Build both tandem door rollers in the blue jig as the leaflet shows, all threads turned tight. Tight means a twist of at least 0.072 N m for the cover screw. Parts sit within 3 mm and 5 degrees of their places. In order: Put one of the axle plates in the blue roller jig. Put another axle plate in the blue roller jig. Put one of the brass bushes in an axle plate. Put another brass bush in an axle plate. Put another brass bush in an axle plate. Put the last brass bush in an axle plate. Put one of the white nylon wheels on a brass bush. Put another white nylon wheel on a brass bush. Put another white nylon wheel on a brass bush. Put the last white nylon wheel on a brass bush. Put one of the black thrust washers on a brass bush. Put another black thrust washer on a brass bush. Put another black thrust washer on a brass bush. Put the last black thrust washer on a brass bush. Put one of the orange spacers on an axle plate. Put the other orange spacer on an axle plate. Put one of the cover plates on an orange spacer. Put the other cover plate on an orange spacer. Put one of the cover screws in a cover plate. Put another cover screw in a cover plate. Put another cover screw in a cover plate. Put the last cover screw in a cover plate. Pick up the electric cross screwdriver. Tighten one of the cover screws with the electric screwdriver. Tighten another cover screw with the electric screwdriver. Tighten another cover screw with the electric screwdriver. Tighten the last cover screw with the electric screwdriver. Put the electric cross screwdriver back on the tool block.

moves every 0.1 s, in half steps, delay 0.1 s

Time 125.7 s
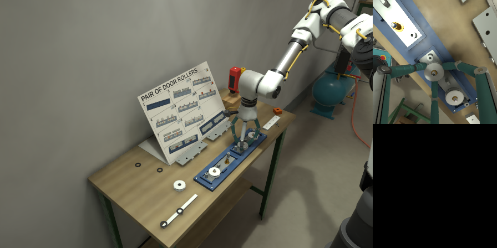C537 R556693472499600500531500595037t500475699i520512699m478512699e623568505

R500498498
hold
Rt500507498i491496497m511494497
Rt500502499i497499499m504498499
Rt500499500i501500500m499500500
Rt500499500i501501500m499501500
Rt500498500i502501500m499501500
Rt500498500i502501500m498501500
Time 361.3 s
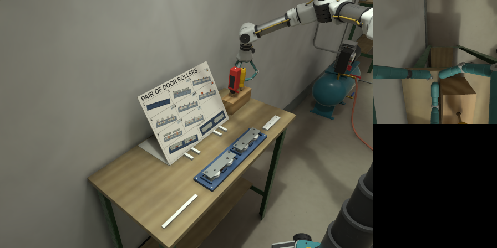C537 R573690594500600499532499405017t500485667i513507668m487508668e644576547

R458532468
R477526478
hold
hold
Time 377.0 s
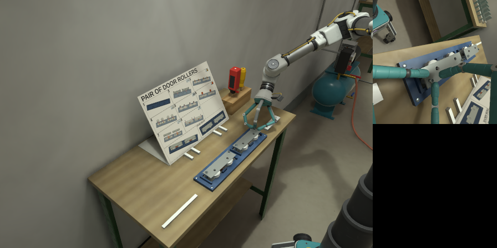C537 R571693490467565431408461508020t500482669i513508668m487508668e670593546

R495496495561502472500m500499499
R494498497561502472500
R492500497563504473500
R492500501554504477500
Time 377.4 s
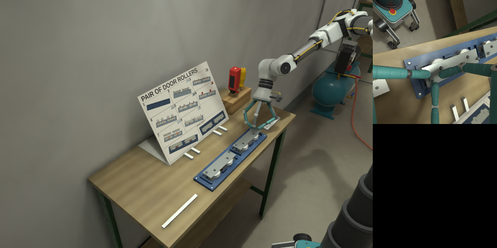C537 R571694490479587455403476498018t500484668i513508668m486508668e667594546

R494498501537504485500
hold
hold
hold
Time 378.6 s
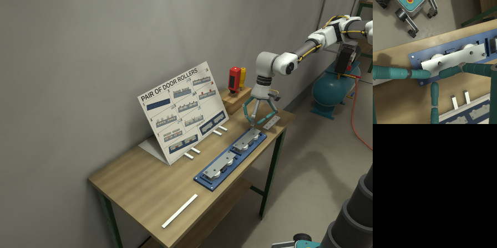C537 R571688492488597477401487495018t500484668i513508668m487507667e661598545

R503464496
hold
hold
hold
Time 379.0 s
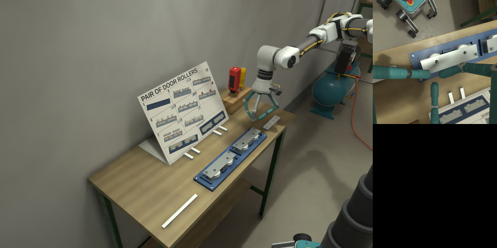C537 R571682492488597477401487495018t500484668i513508668m487507667e662595546

hold
Ri501500501m500501501
R502498498t500490510i508504510m493505510
Rt500465527i529517527m472517527
Rt500439530i553531530m447530530
Rt500440518i557534518m442533518
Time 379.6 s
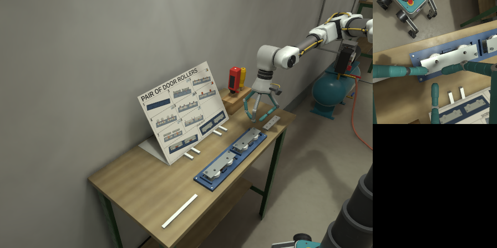C537 R571682492488597477401487495046t500469682i525514682m476515682e662595546

hold
Rt500482499i516509499m484509499
hold
hold
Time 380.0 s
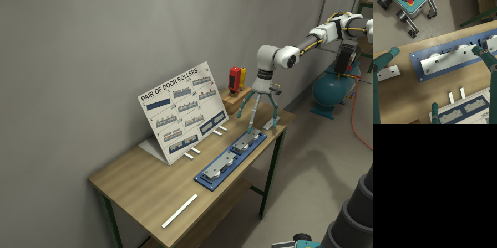C537 R571682492488597477401487495175t500408700i582548700m418548700e662595546

R500480512504486503500t500503500i498499500m503499500
R502462531506470503500t500509500i493496500m508496500
R500436557511448506500t500511500i490494500m510494500
R502416573513432508500t500511500i491495500m510494500
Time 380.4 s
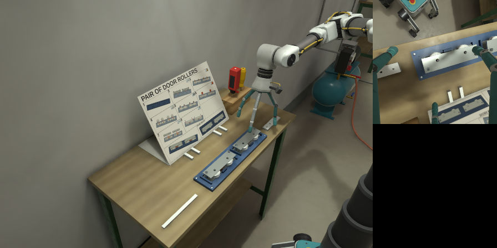C537 R571680494489597478402486489171t500409700i580546700m421546700e662594546

R502402587517420509500t500511500i491495500m509494500
R503394593519416511500t500511500i491495500m509494500
R502392595519412511500t500511500i491495500m510494500
R502392595519410509500t500511500i491495500m510495500
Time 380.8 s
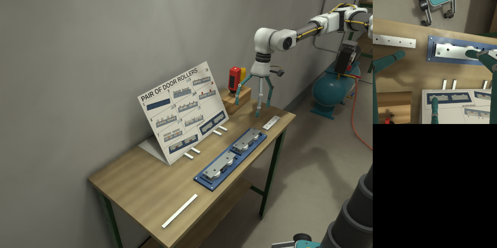C537 R571667507492598482414484452140t500424700i567539700m434538700e664586547

R502390597517410507500t500511500i491495500m510495500
R500392595517410507500t500511500i491495500m510494500
R498394597516410504500t500511500i491494500m510494500
R492400596516410502500t500511500i491494500m510494500
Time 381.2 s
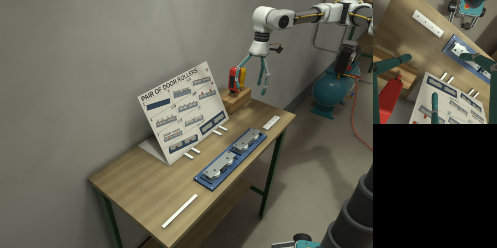C537 R571651523495599488446487417111t500439700i555532700m447531700e666581548

R476416594516408500500t500511500i491494500m510494500
R454436592514408500500t500512500i490495500m510494500
R433460589514410500500t500511500i490495500m510494500
R419478583512416498500t500505500i490494500m504498500e399538485
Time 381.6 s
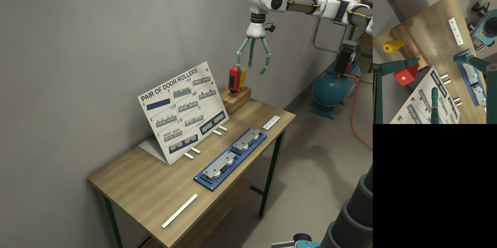C537 R569637539498600494492494401082t500454700i544525700m460523700e661581548

R428500564512432498500t500504500i496497500m504498500e413528485
R447512543510452497500t500501500i499500500m501500500
R471514522t500508498i492496498m510494498
R487508508504486501500t500501500i497499500m501499500
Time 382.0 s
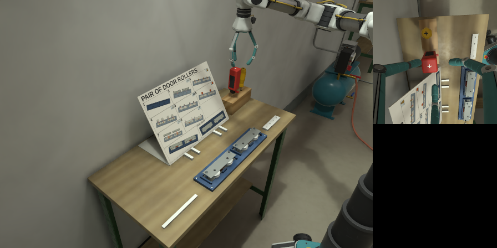C537 R557636551500600498530498405067t500461700i536520700m466520700e647586546

Rt500499500i499499500
R500498498
Rm498501500
hold
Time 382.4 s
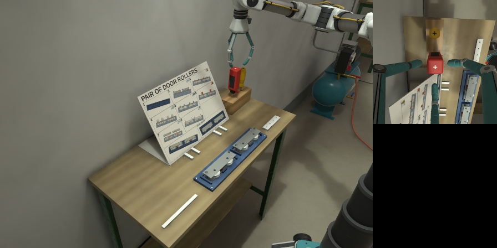C537 R556638552500600500536500407063t500462699i533519700m467519700e645587546

R502500498
R504514499
R506534501
R506562501
R506584501
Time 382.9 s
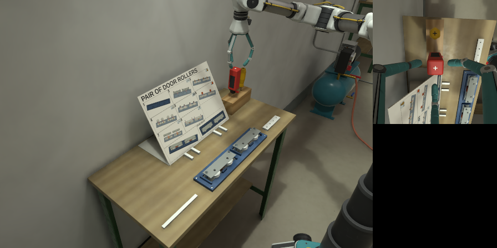C537 R556640552500600500536500407064t500462699i533519700m467519700e645588546

R504600499
R502604498
R503596496
R503580496502498502500
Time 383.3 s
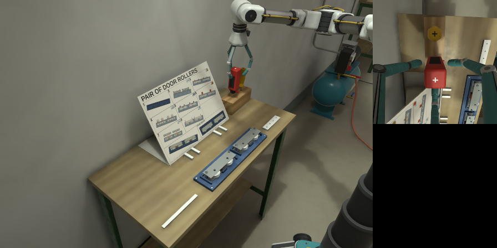C537 R556654553501600500536500407064t500462699i533519700m467519700e647591545

R503560496
R503542496
hold
R503510496500500500500
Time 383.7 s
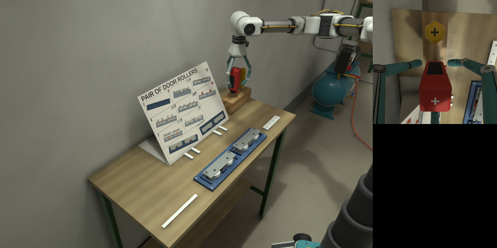C537 R556665553500600500537500407064t500462699i533519700m467519700e649594545

hold
hold
hold
R500496498t500503500i498499500m503499500
Rt500505500i496498500m505498500
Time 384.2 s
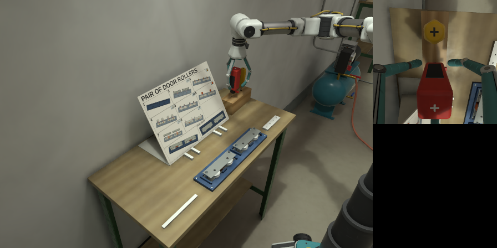C537 R556667553500600500537500407064t500462699i533519700m467519700e649595545

Rt500505500
Rt500505500i496497500m504497500
Rt500505500i496497500m504497500
Rt500505500i496497500m504497500
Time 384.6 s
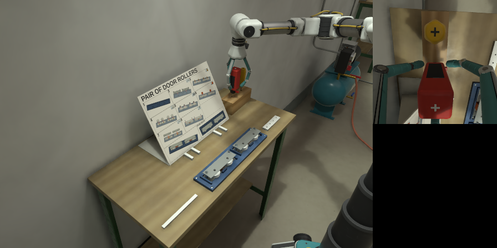C537 R556667553500600500537500407053t500468700i529517700m471517700e648595545

Rt500505500i495498500m505497500
Rt500503499i496498499m504498499
Rt500509498i488493497m511493497
Rt500515496i481489494m519489494
Rt500517495i478487493m522488493
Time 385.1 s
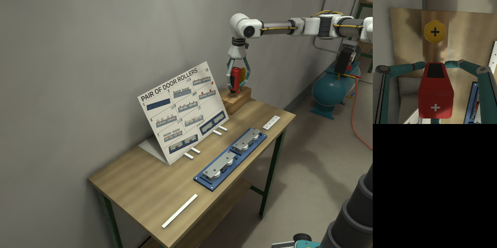C537 R556667553500600500537500407046t500471699i526515700m475515700e648595545

hold
Rm520489493
Ri479486493m520488493
Rt500515496
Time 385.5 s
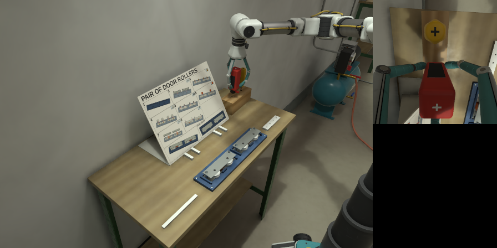C537 R556667553500600500537500407043t500473699i525515699m476514699e648595545

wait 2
R503476496
R503452496
R503418496i480485493
R503396494
R498388484
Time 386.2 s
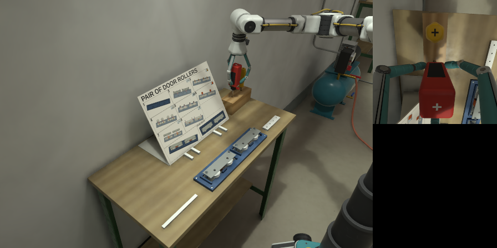C537 R556660553500600500537500407044t500473699i525515699m476514699e649593545

R491394466
R480426430
R468460398
R462486373
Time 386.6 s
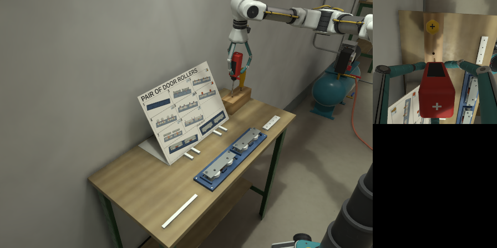C537 R554646547500600500537500407043t500472699i526515699m477514699e646590545

R457498362
R458502360e437524477
R456504358e434508478
R458504359e433504476
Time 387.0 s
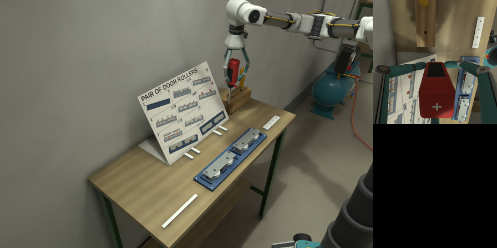C537 R547646527500600500537500407043t500472699i526515699m477514699e637594542

R456504358e429498474
R458504359e426498469
R458504359e424500465
R458506359e419494460
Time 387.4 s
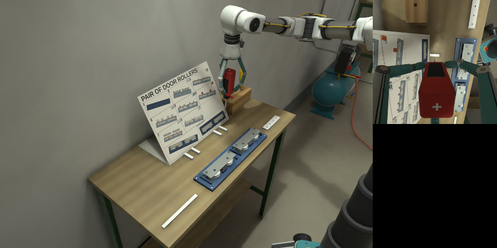C537 R540648506500600501537500407043t500472699i526515699m477514699e625595538

R456506358e416496453
R456504358e415500447
R456504358e415494443
R458504359e416488439
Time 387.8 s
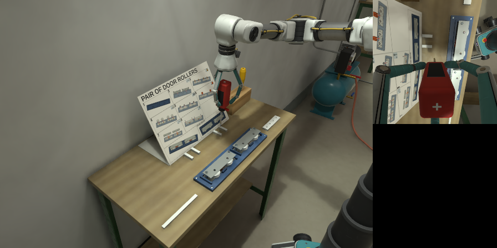C537 R533649484500600500537500407043t500472699i526515699m477514699e612594531

R458504360e417490433
R458504359i479485492m519489494e418498425
R458504360
R458506359
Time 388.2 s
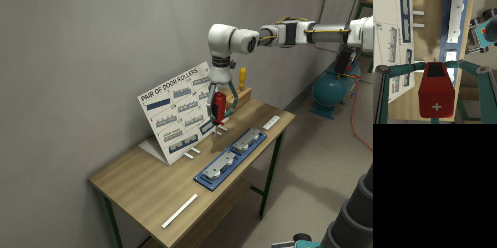C537 R526651463500600500537500407043t500472699i526514699m477514699e598593520

R458504360
R459504363
R462506371
R470512399
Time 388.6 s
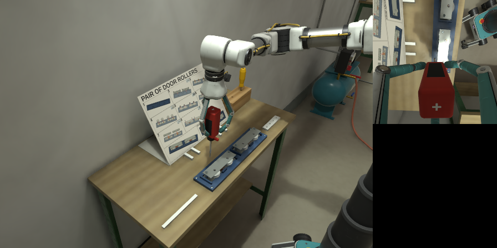C537 R519652442501600500537500407043t500472699i526514699m477514699e586595505

R482518431
R491516462
hold
hold
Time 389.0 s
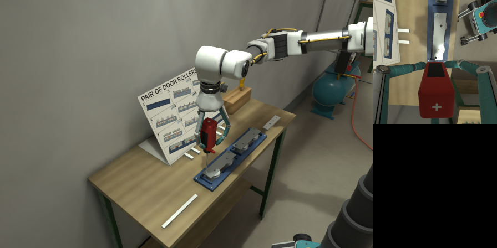C537 R515655431500600500537500407043t500472699i526514699m477514699e580596495

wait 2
R505498497
R507500495
R507504495i479484492m518488494
R507508495
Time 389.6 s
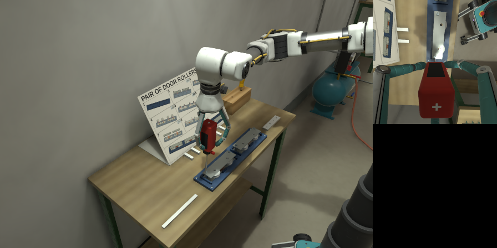C537 R515656431500600500537500407043t500472699i526514699m477514699e580597495

R505516497
R503520496
R502516498
hold
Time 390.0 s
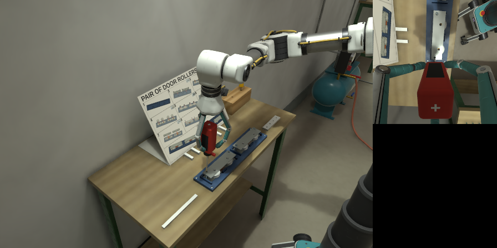C537 R516657430500600500537500407043t500472699i525514699m476513699e580598495

hold
R503512496t501516496i480486493
R503512496500502500500
hold
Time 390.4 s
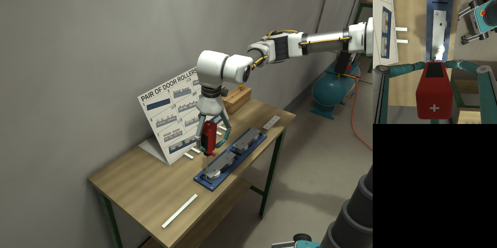C537 R516658430500600500537500407043t500472699i526513699m477513699e580598495

hold
R504512499t501516496m517489495
hold
hold
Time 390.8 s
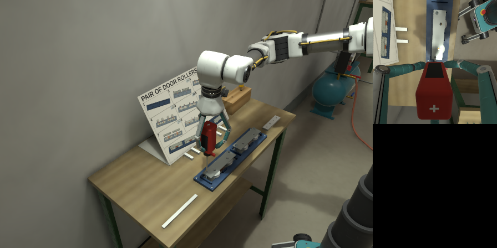C537 R516658430499600500536500407043t500472699i526513698m477513699e580598495

hold
R503512496
hold
hold
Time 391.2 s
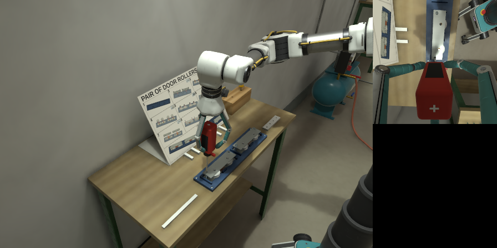C537 R516658430499600500536500407043t500471699i526513698m477513699e580598495

R504512499
R504514499
hold
hold
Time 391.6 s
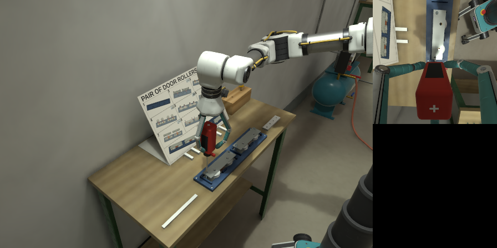C537 R516658430499600500536500407043t500471699i526513698m477513699e580598495

Rt501516496m516489495
R503512496500502498500
R503506496
R505498497
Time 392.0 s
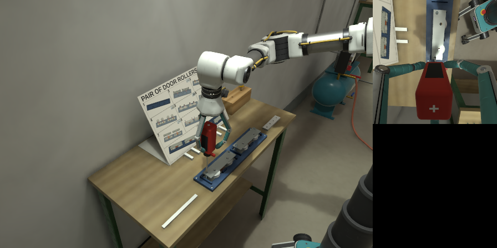C537 R516658430499600500536500407043t500471699i525513698m477513699e580598495

hold
hold
hold
R502498498
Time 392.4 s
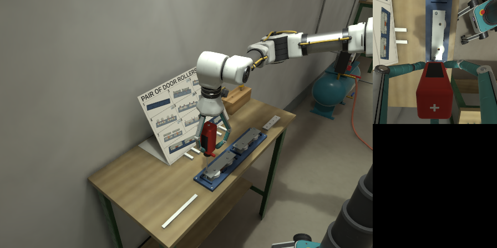C537 R516658430500600500535500406043t500471699i525513698m476513699e580598495

hold
hold
R502500498
Rt501517496i479485493m516490495
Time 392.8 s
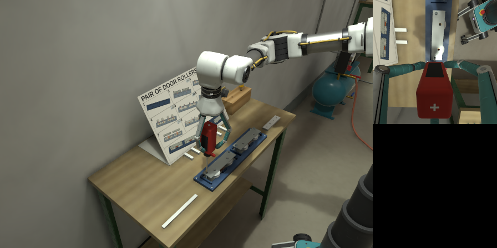C537 R516658430500600500535500406043t500471699i525513698m476513699e580598495

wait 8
R501502496t501516496i480485493m515491495
hold
hold
R503500496500502500500
hold
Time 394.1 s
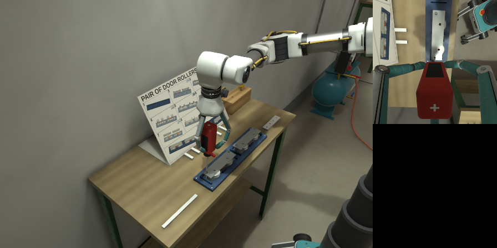C537 R516658430500600500535500406043t500471699i525513698m476513699e580598495

hold
R502502498
hold
hold
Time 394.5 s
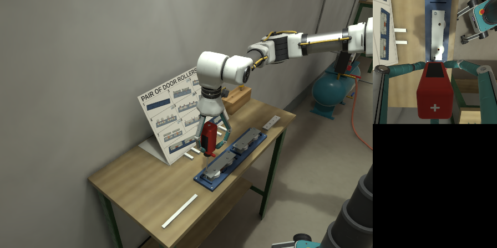C537 R516658430500600500534500406043t500471699i525513698m476513699e580598495

hold
hold
hold
hold
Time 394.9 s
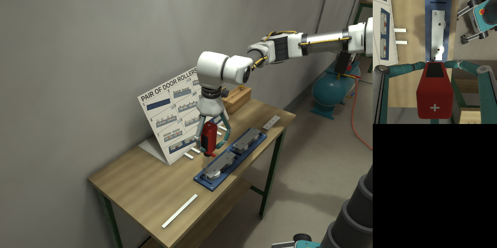C537 R516658430500600500534500406043t500471699i525513698m476513699e580598495

hold
hold
hold
hold
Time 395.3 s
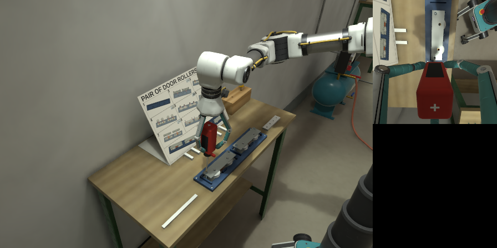C537 R516658430500600500534500406043t500471699i525513698m476513699e580598495

hold
Rt501516496m514491496
hold
R503500496500502500500
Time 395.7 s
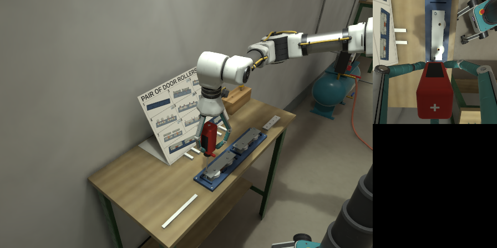C537 R516659430500600500534500406044t500471699i525513698m476513699e580598495

hold
hold
R500502498
hold
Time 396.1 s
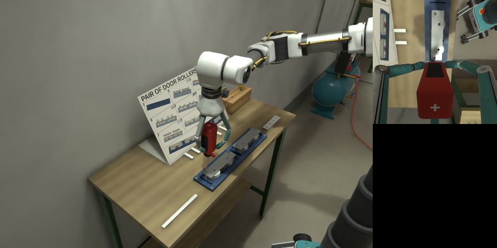C537 R516659430500600500534500406044t500471699i525513698m476513699e580598495

hold
hold
hold
hold
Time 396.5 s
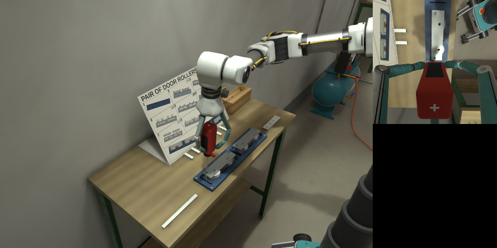C537 R516659430500600500534500406044t500471699i525513698m476513699e580598495

hold
hold
hold
hold
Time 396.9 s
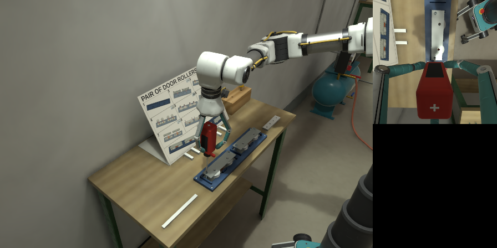C537 R516659430500600500534500406044t500471699i525513698m476513699e580598495

hold
hold
Rt501517496i481484493
hold
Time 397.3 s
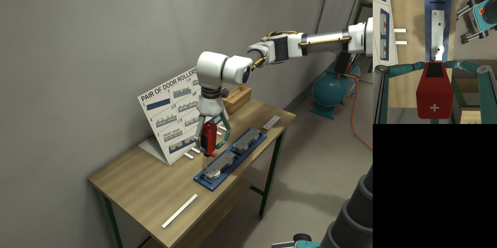C537 R516659430500600500534500406044t500471699i525513698m476513699e580598495

hold
R503500496500502500500
hold
hold
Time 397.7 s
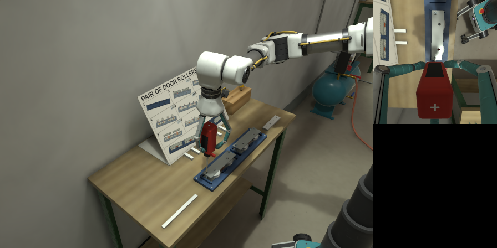C537 R516659430500600500533500406044t500471699i526513698m477513699e580598495

hold
hold
Rt501517496i481485494m513490496
hold
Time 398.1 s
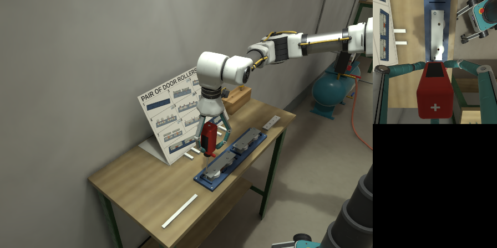C537 R516659430500600500533500406044t500471699i526513698m477514699e580599495

hold
R502502498t501517496i479485493m513489496
hold
hold
